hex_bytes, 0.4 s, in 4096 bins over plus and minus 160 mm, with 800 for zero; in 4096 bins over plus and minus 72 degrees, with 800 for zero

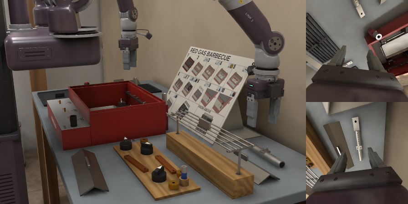R 310 328 960, -2 100 -1, 93 2 37, 64. L -106 263 1550, -1 100 -1, -33 -1 -95, 64. Base. Camera 439, 0 27 96, 100 2 0

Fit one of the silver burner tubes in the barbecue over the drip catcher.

82584C9338047FD83B51B80080080080080080051E800800800
